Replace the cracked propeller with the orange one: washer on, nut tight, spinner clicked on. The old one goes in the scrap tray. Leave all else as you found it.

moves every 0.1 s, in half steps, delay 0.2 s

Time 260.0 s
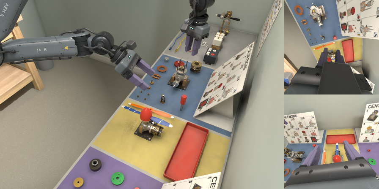C546 R510634398578559477472500404076e387592377 L553627438500600500561500421027e601544489

R500508500e500508500 L500508500e500508500
R500522500e500522500 L500522500e500522500
R500536500e500536500 L500536500e500536500
R500546500e500542500 L500546500e500544500
R500552500e499544502 L500552500e500548500
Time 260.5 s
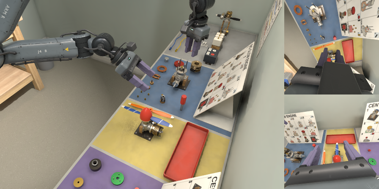C546 R510638398578559477472500404076e387596377 L553631438500600500561500421027e601548489

R500548500e499542502 L500550500e500546500
R500542500e500540500 L500542500e500542500
R500538500e500540500 L500538500e500540500
R500538500e500540500 L500538500e500540500
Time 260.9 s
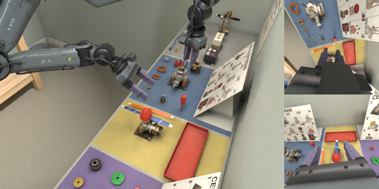C546 R510649398578559477472500404076e387605377 L553642438500600500561500421027e601558489

R500540500e500540500 L500540500e500540500
R500540500e500540500 L500540500e500540500
R500538500e500540500 L500538500e500538500
R500530500e501538498 L500532500e500534500
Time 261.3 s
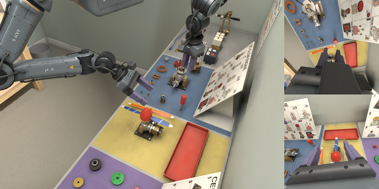C546 R510658398578559477472500404076e387614377 L553651438500600500561500421027e601567489

R500518500e501530498 L500520500e502524501
L500506500
R500502500
hold
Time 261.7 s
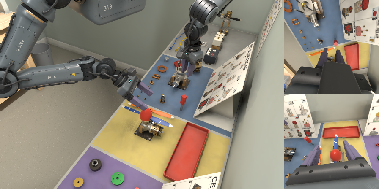C546 R510663398578559477472500404076e387620377 L553656438500600500561500421027e601572489

hold
hold
R501516498 L500500500500516500500e499490496
R504534495 L499500497500532500500e501474492
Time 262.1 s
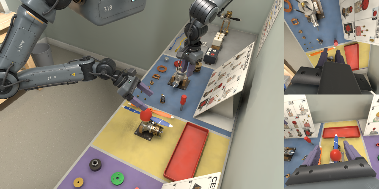C546 R510663398578559477472500404076e387620377 L553656438500600500561500421027e601572489

R506546494 L499500497500536500500e499468489
R504554493 L501500498500534500500e498464487
R504556495 L500500500500530500500e501464492
R503552497 L498500499500526500500e499468491
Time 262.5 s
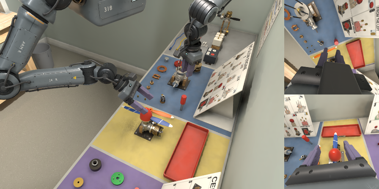C546 R511671397578559477471500404076e388622378 L553656438501600500543500410027e601566487

R501542496 L498500499500520500500e497474490
R501532498 L501500498499514502500
R500516500 Le498488499
L500500500500502500500
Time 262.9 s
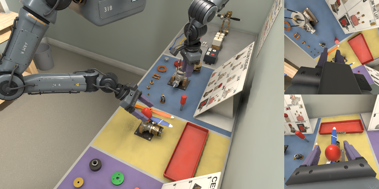C546 R511681396578559477472500404076e389624379 L553656437501600500526500403027e601560486

hold
R500500500500500500460
R500500500500500500460
R501500498500500500460
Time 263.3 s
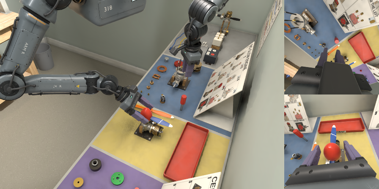C546 R511683396578559477472500404076e389624380 L553656437500600500524500403027e600559485

hold
R500500500
R500500500500500500460
R498500499500500500490
R498500499500500500490
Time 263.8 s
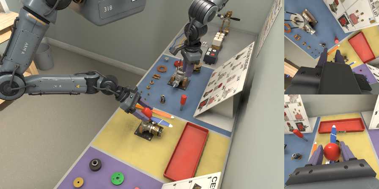C546 R511683396578559477472500404054e390624379 L553656437500600500524500403027e601559485

R498500499500500500490
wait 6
L498500499
hold
hold
hold
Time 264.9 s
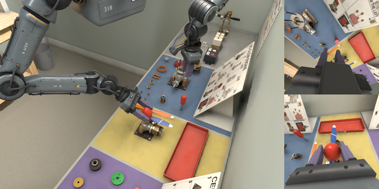C546 R511683396578559477472500404054e389624379 L553656437500600500524500403027e600559485

R498488499 L499500497500516500500e496488492
R500476500 L499500497500530500500e495478490
R498466499 L499500497500536500500
R501464498 L500500500500536500500
R496468480 L499500497500536500500e497492495
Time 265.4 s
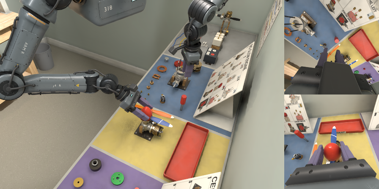C546 R511679396578559477472500404054e389623379 L553656437500600500509500400027e600556483

R491478457 L499500497500536500500
R487488432 L499500496500538500500
R483498418 L499500497502536501500
R481514411 L499500497500536500500
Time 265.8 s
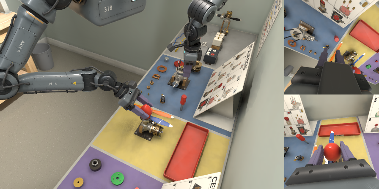C546 R510673390578559477472500404054e386616373 L553656437500600500481500402027e599555483

R481530413 L501500498500534500500
R486558434 L500500500500520500500
R491580457 L500500500
R496592482
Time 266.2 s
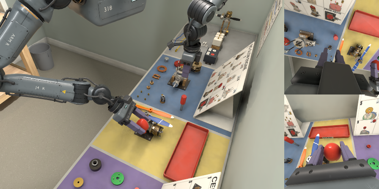C546 R506678371578558477472500404054e384608368 L552656436500600500456500410027e599554482

R497594495
R499584502
R500566500
R500548500
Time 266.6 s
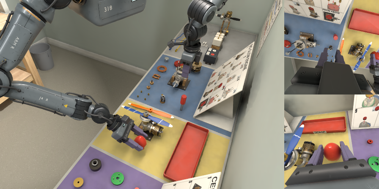C546 R505698367578558477472500404054e389617372 L552656436500600500456500410027e599554482

R499532502
R498516499
R500504500
hold
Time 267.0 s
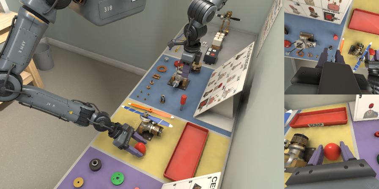C546 R505708367578559477472500404054e391621374 L552656436500600500456500410027e599554482

hold
R500502500500500500522
hold
hold
hold
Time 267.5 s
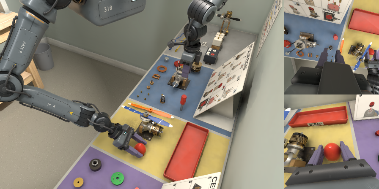C546 R505708367578559477472500404054e391621374 L552656436500600500456500410027e599554482

hold
hold
R500502500
R500510500
R500512500
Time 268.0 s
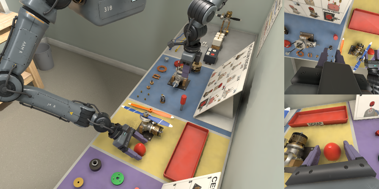C546 R505708367578559477472500404076e391621374 L552656436500600500456500410027e599554482

R500508500
hold
hold
R490492503 L484504486
R479480506 L464510469e482500447
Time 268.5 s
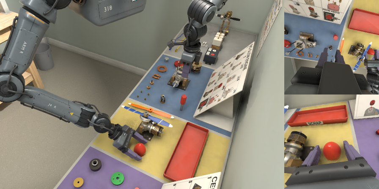C546 R505709367578558477471500404075e392622375 L552656436500600500456500410027e599554482

R463470509 L446514454e470506426
R453470514 L436516445
R450474517 L426520437
R453478514 L421520433
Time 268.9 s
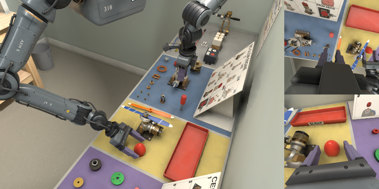C546 R500705369578559477471500404076e385616374 L544659429500600500456500410027e593557467

R463484511 L420520431
R471488509 L420520431
R484494505 L422522431
L423524434
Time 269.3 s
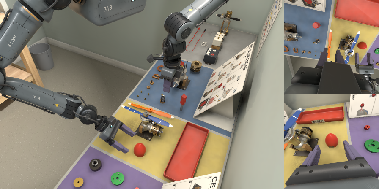C546 R490700372578559477472500404076e379610373 L527663414500600500456500410027e579562448

L433530442
L448538455
L469540473
L486536487
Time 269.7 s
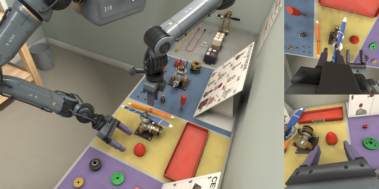C546 R489700372578559477472500404076e379610373 L511669400500600500456501410027e563569436

L497522497
hold
hold
hold
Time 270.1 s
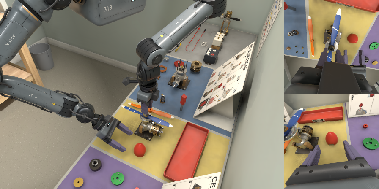C546 R489700372578559477472500404076e379610373 L508676397500600500456500410027e561572435

hold
L500514500500494500500
L500530500500490500500
L500534500500490500500
L500528500
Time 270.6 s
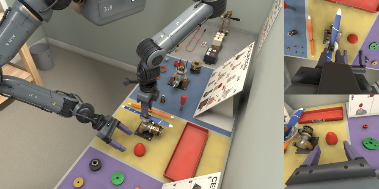C546 R489700372578559477472500404076e379610373 L508678397500600500459500409027e560574435

L500514500499498502500
hold
hold
L500500500500500500472
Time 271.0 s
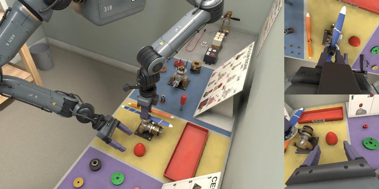C546 R489700372578559477472500404076e379610373 L508682397500600500462500407027e560577435

hold
hold
hold
hold
hold
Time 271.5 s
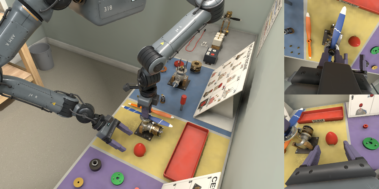C546 R489700372578559477472500404076e379610373 L508682397499600500462500407017e560577435

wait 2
L500500500500454500500
L500500500500408500500
L500500500500392500500
L498500499500392500500
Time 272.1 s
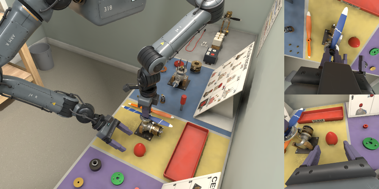C546 R489700372578559477472500404076e379610373 L508682397500600500484500401016e561580436

L499500497500392500500e504518508
L499500497500392500500e501508503
L499500497498394499500e497498497
L501500496498392499500e500500500
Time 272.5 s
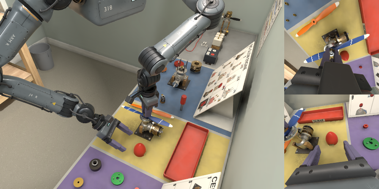C546 R489700372578559477472500404076e379610373 L508682398500600500562500421016e562585438

L501500496498392499500e497496497
L501500496498392499500e500502500
L501500496498394499500e500502500
L504500495498392499500e499494497
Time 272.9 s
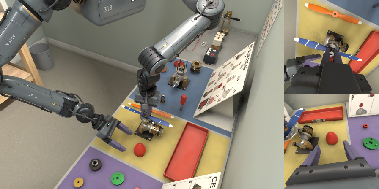C546 R489700372578559477472500404076e379610373 L508682398500600500600500491016e562585438

L504500495498394499500e500498500
L504500495499394497500e497494497
L504500495501392498500e498500499
L505500497498392499500e502498501
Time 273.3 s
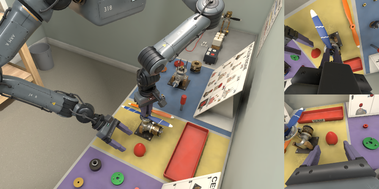C546 R489700372578559477472500404076e379610373 L507682398500600500575500566016e561584437

L505500497499392497500e500500500
L505500497501392498500e498500499
L505500497501394498500e502496501
L506500500501394498500e502498501
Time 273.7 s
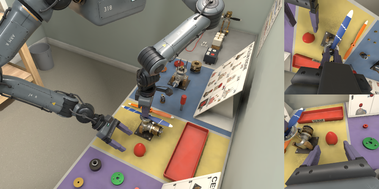C546 R489700372578559477472500404076e379610373 L507682398500600500502500600016e561585438

L506500500501392498500e501494498
L506500500501392498500e503502503
L504500501501392498500e500498500
L504500501501394498500e501502503
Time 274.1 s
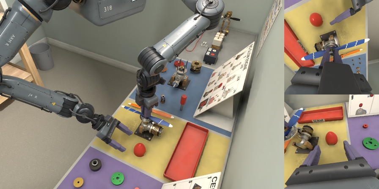C546 R489700372578559477472500404076e379610373 L507682397500600500429500570016e561585438

L504500501500394500500e502500501
L504500501500400500500e503506503
L504500501500438500500
L501500503500478500500
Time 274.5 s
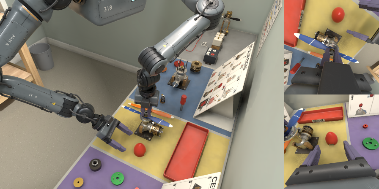C546 R489700372578559477472500404076e379610373 L508682397500600500400500496016e562585438

hold
hold
L501500503500502500510
hold
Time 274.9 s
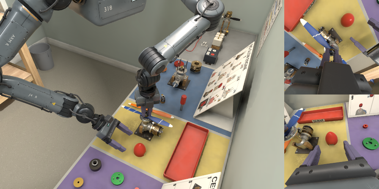C546 R489700372578559477472500404076e379610373 L508682397500600500403500478016e562586438

hold
hold
L500500500500508500500
L500500500500546500500
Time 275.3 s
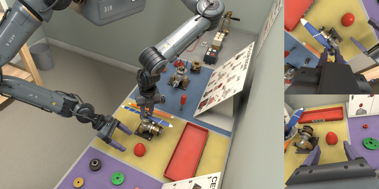C546 R489700372578559477472500404076e379610373 L508682398500600500402500478026e562586439

L500500500500584500500e494468487
L499500497500602500500
L501500498500606500500
L500500500500604500500e488464485
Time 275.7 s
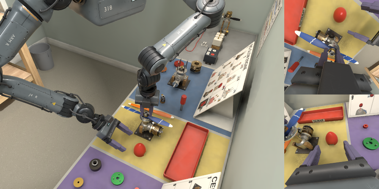C546 R489700372578559477472500404076e379610373 L508682397500600500405500531026e561581436

L500500500500604500500
L500498500500606500500
L500498500500606500500e494484494
L500500500500606500500e500500500
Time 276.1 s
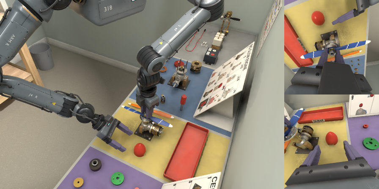C546 R489700372578559477472500404076e379610373 L508682397500600500456500590026e558573434

L497500501500606500500e500498500
L500500500500606500500e500498500
L500500500500606500500e500506500
L500500500500604500500e500500500
